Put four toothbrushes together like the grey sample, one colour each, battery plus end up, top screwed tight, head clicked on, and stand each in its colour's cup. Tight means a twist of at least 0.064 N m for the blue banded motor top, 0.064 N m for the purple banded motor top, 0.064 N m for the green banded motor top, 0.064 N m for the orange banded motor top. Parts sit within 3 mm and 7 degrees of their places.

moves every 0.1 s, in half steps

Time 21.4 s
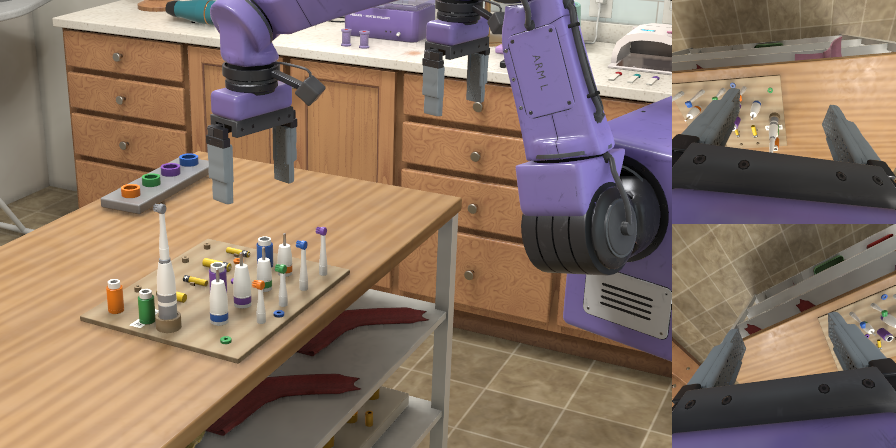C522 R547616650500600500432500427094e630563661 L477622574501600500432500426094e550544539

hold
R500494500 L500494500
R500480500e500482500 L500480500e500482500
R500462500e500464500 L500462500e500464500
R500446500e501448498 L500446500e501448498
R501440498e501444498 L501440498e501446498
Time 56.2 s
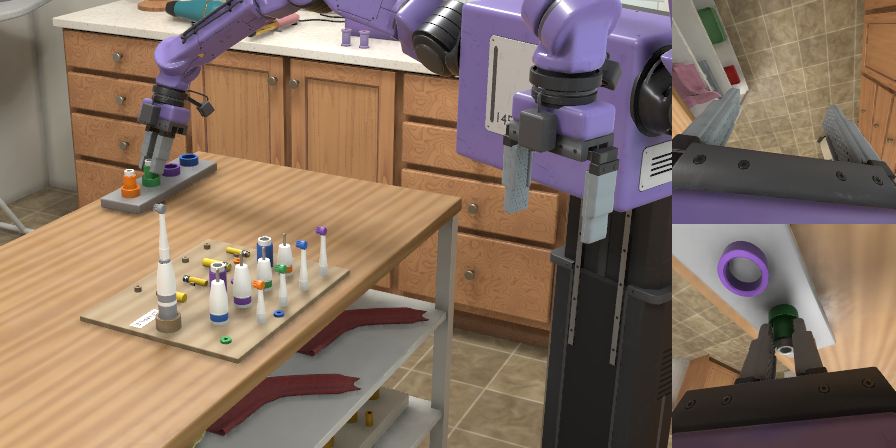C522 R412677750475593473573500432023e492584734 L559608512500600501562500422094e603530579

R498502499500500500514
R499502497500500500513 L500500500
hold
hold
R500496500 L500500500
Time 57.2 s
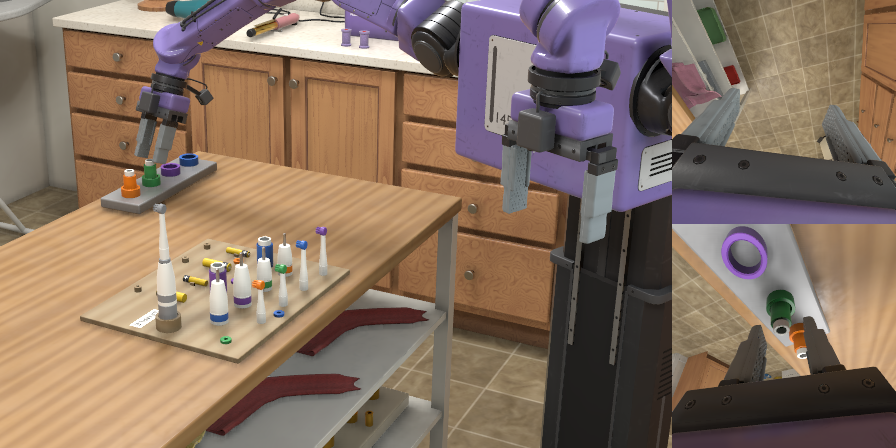C522 R413670748475593473576501435043e493579733 L558608512500600501562500422094e603530579

R522476441515464506500e503434465
R532488413519450508500e503424452
R541494393523440508500
R547500380523434508500
R550502375523430508500
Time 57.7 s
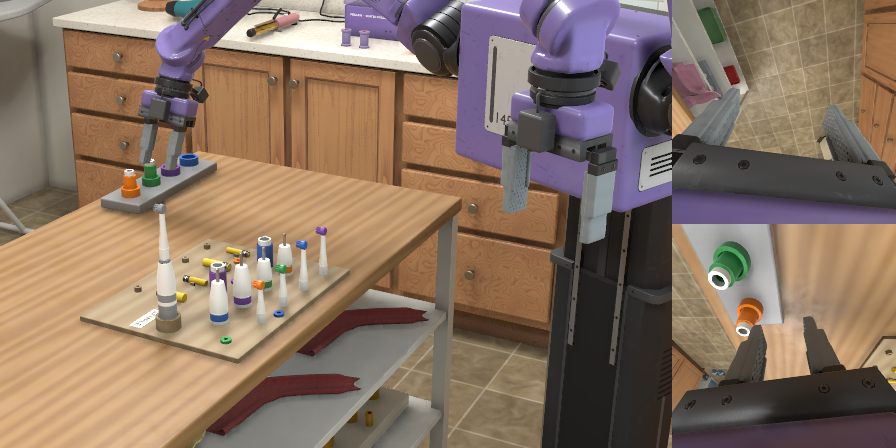C522 R420668729479595478594514470043e494564724 L558608512500600501562500422094e603530579

R550504375521430507500
R548504374520430504500
R548504374520430504500
R548504374520430504500
R548504374519430503500
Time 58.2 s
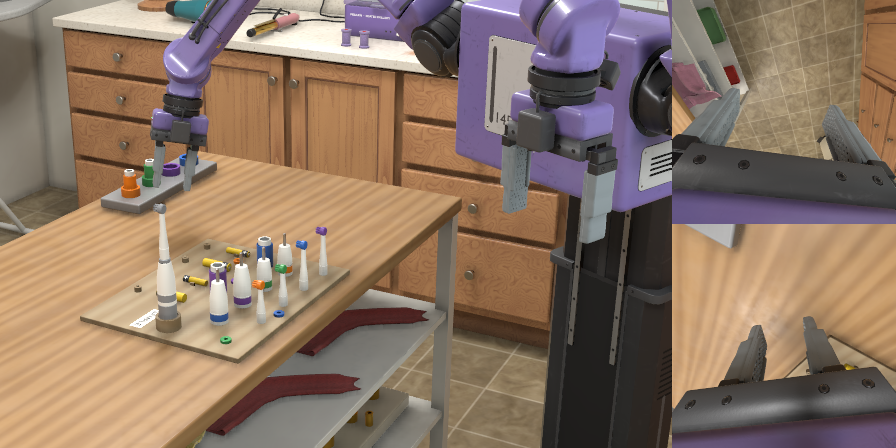C522 R430669702485598485595519523043e495554713 L558608512500600501562500422094e603530579

R548504374517430502500
R548504374515430501500
R548504374516430499500
R548504374516430499500e498486418
R548504374514430499500e499490416
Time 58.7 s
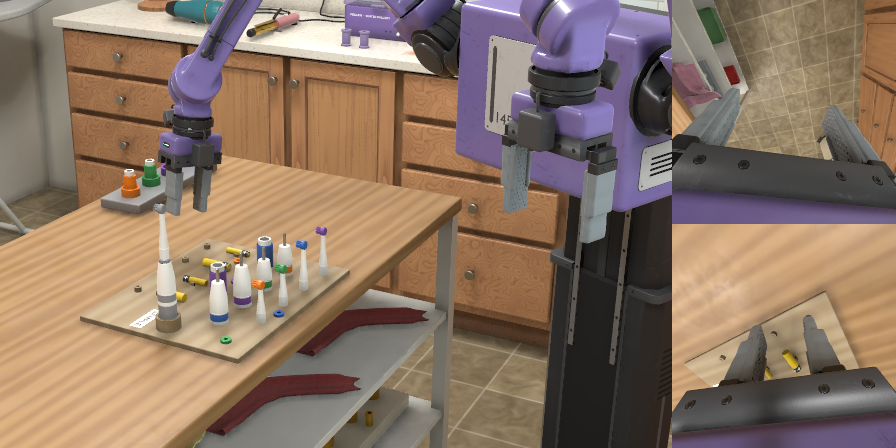C522 R441670675491599491570513570043e495549697 L558608512500600501562500422094e603530579

R548504374513430498500
R550504375513430498500
R549504377511428497500
R549504377512428495500
R545504384510434494500
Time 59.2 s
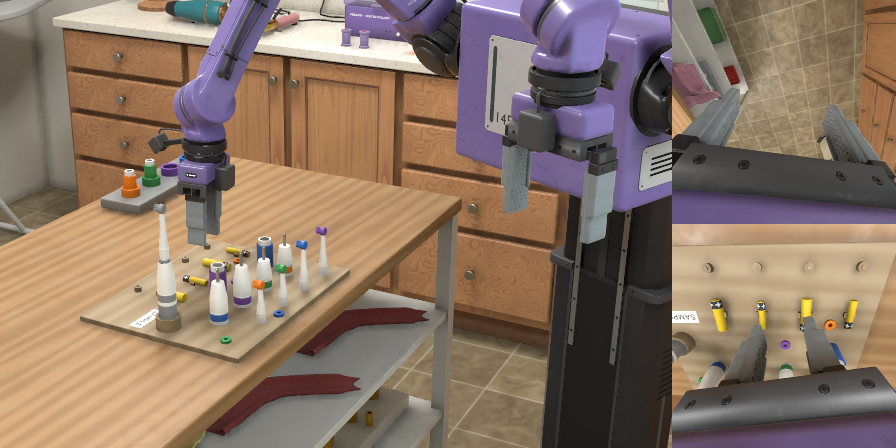C522 R451671648497600497525504597043e495549681 L558608512500600501562500422094e603530579

R540504394507440495500
R530502417505454496500
R523502440502466496500
R513500466501480498500
R506500485
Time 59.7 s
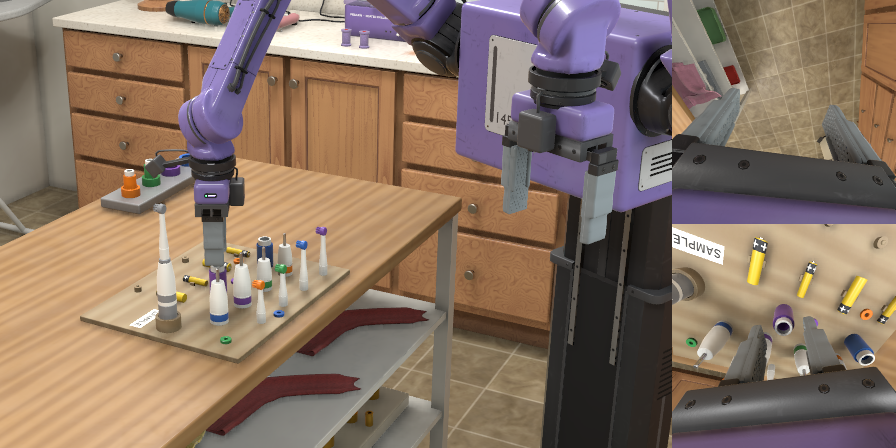C522 R457671634500600500496500600043e495552672 L558608512500600501562500422094e603530579

hold
hold
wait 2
R499512502
R501526503
R502542501
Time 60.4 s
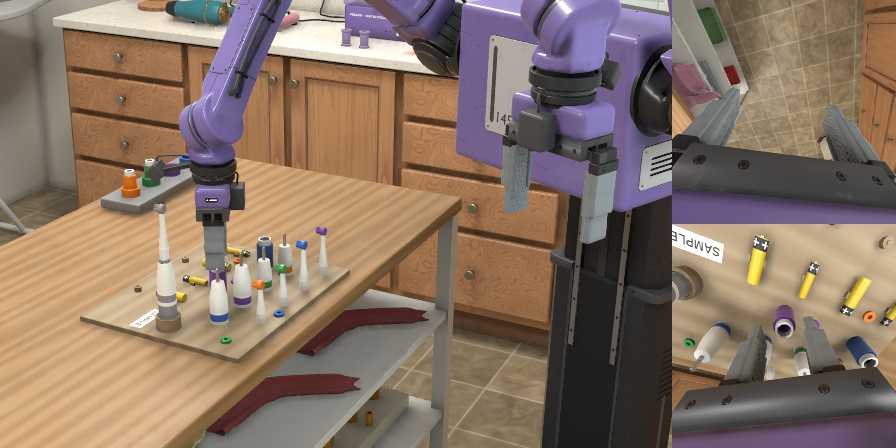C522 R457674634500600500496500600043e494553672 L558608512500600501562500422094e603530579

R500548500
R500544500
R500532500500500500500
R500518500
hold
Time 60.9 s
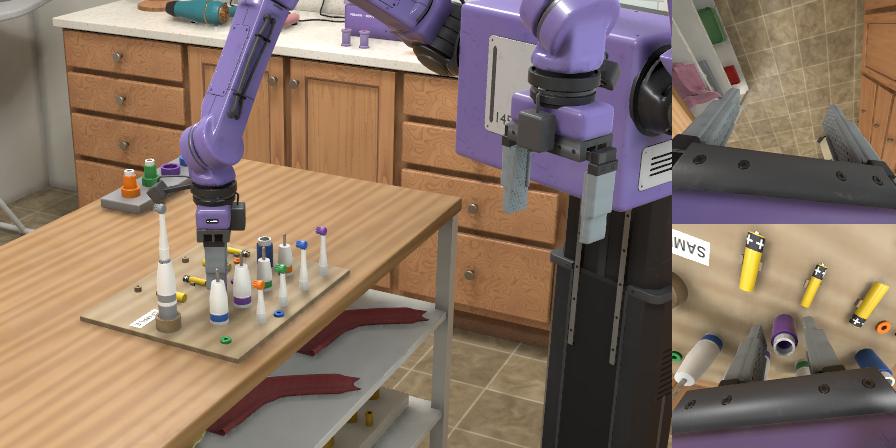C522 R457681634500600500496500600043e491558669 L558608512500600501562500422094e603530579

hold
R500500500500500500478
hold
hold
hold
hold
R500500500500500500493
R500500500500500500504
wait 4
R500486500e509490500
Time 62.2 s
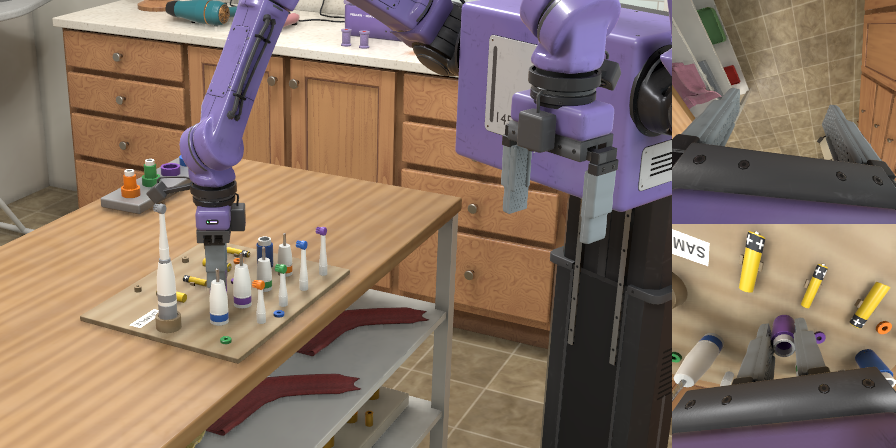C522 R457681634500600500496500600026e491558669 L558608512500600501562500422094e603530579

R500472504500502500500e513480505
R495464522500506500500
R490468545500510500500
R478476576500514500500
R470484604500518500500
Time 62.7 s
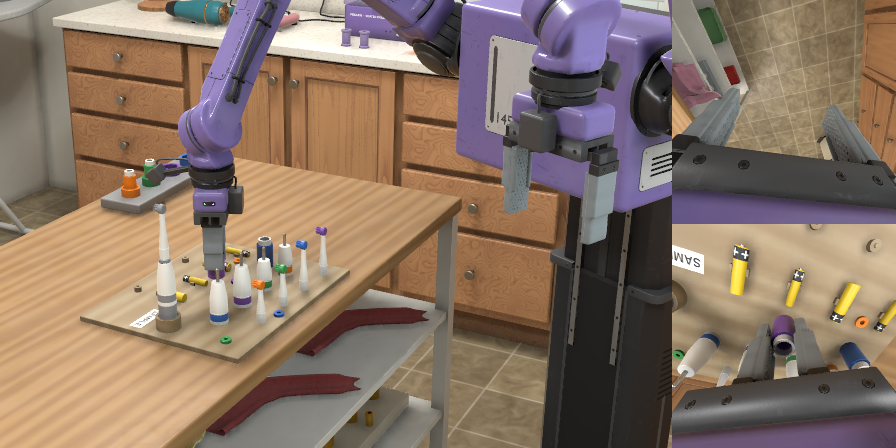C522 R455676640500600500501500600026e493554674 L558608512500600501562501422094e603530579

R464490624500522500500
R465494631501522498500
R464494633501522498500
R464494633503522499500
R461494633502522501500
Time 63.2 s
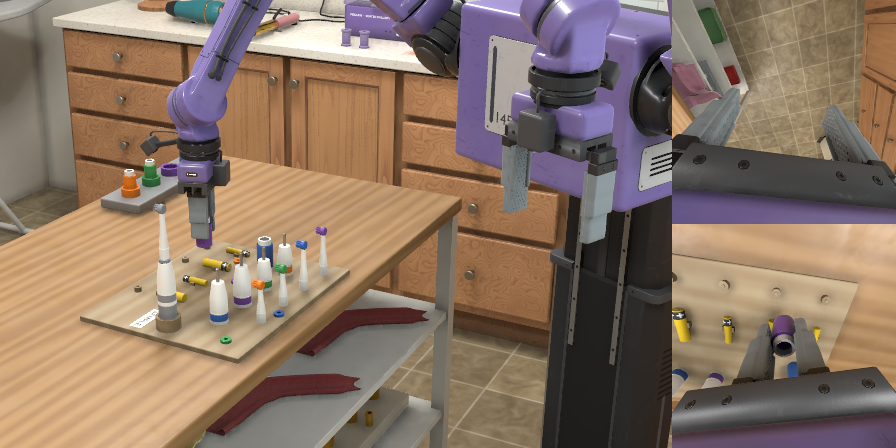C522 R447674667501600500517500599026e492552691 L558608512500600501562500422094e603530579

R461496633502522501500e505504568
R463496634500522500500e505508568
R463496634500524500500
R464494633502524501500
R463494634502522501500
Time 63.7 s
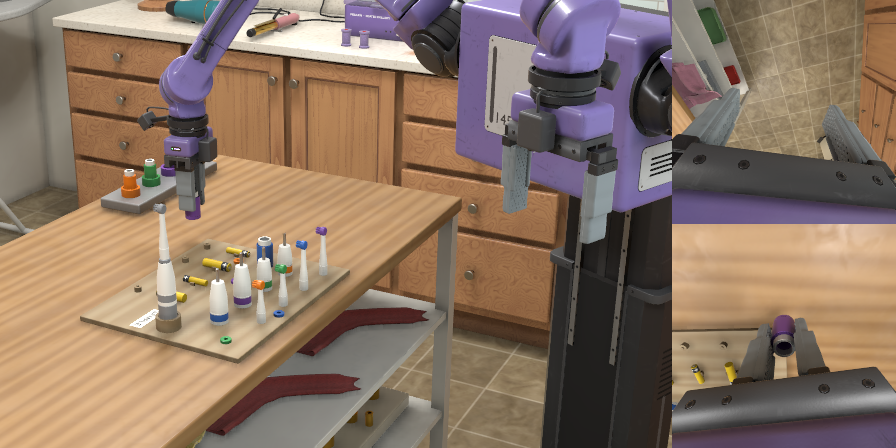C522 R439673695500600499533501594026e493554707 L558608512500600501562500422094e603530579

R461494633502522501500
R461494633502522501500
R462494632502522501500
R464496633502522501500
R464494633500522500500
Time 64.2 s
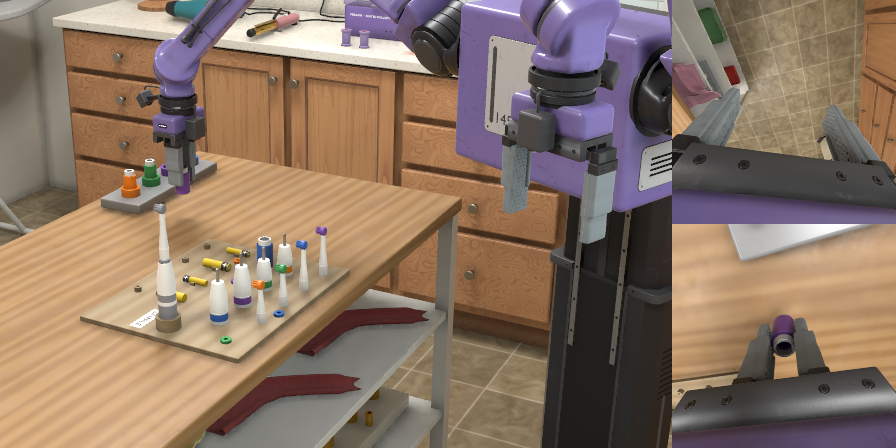C522 R431672723500600500548500588026e494560720 L558608512500600501562500422094e603530579

R463494634500522500500
R461494633500524500500
R462496632502522501500
R464496624502522501500
R468496612502518501500
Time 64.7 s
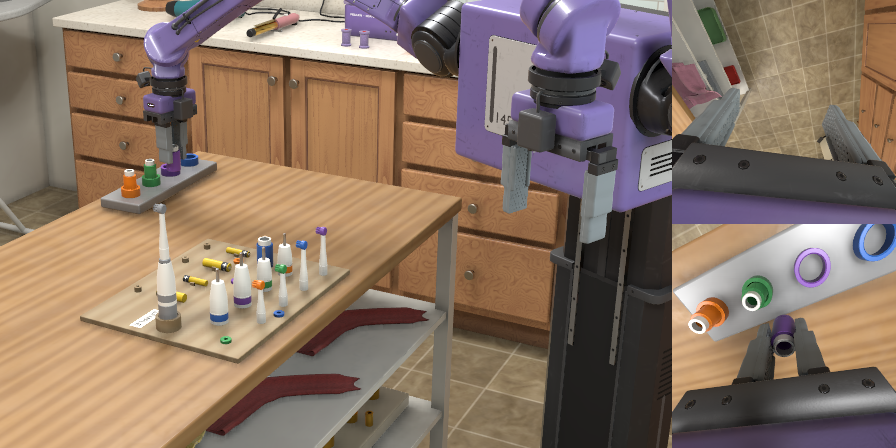C522 R423671752500600499562501578026e492574730 L558608512500600501562500422094e603530579

R475496591502516501500
R483496566502512501500
R489498537
hold
hold
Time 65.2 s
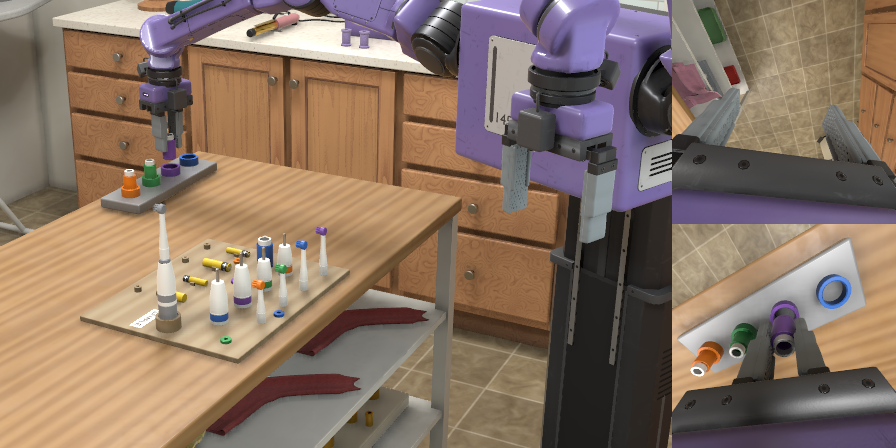C522 R419670765500600500568500573026e491585733 L558608512500600501562500422094e603530579

hold
hold
R502512501
R502524501
R502536501
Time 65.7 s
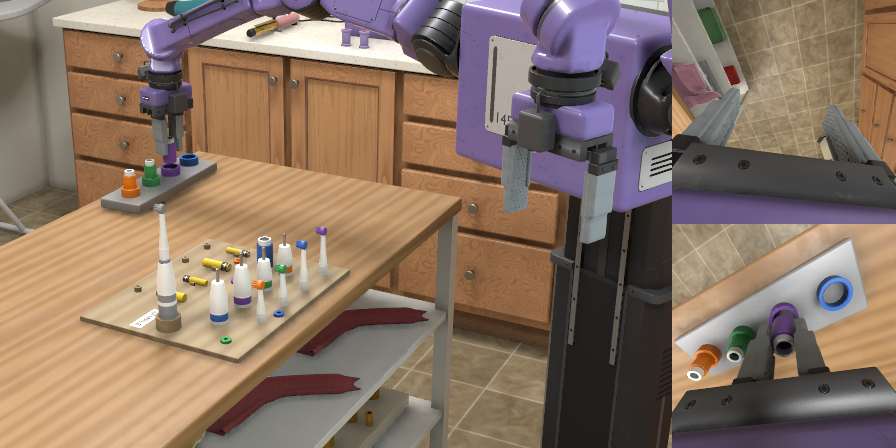C522 R419672765500600500568500573026e491586733 L558608512500600501562500422094e603530579

R500536500
R498532499
R500524500
R500514500
hold
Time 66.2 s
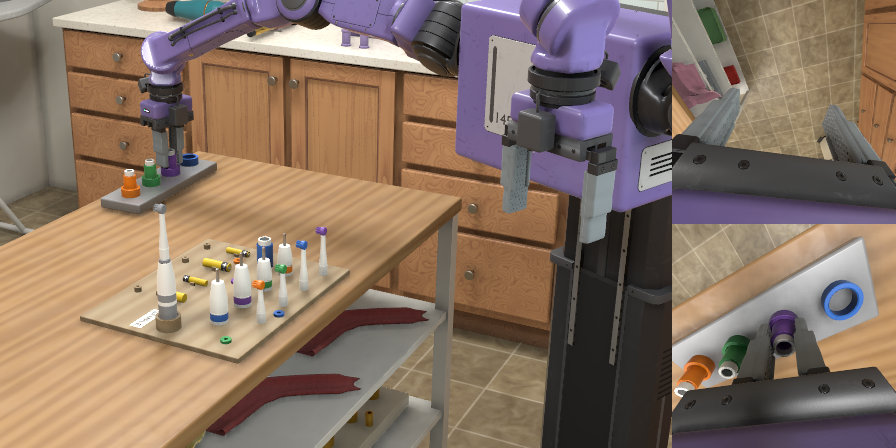C522 R419678765500600500568500573026e490590733 L558608512500600501562500422094e603530579

hold
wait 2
R500500500500500500515
R500500500500500500513
hold
hold
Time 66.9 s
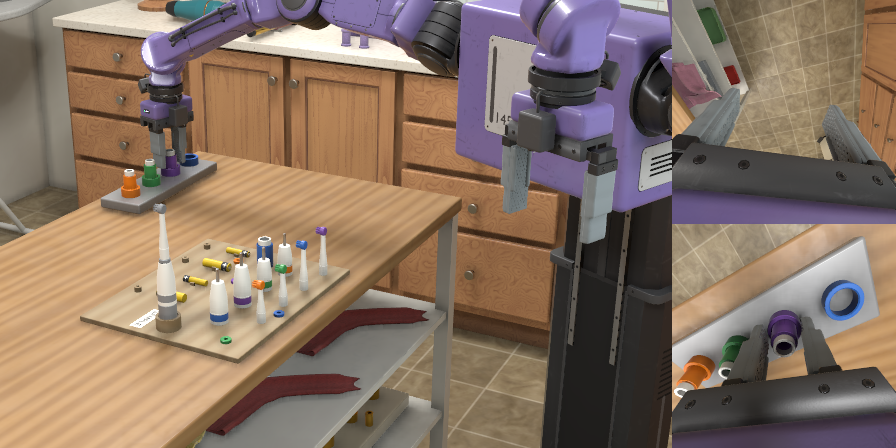C522 R419678765500600500568500573039e490591733 L558608512500600501562500422094e603530579

R500490500
R500474500
R500458496
R504452493500498500500
R512456477499496497504
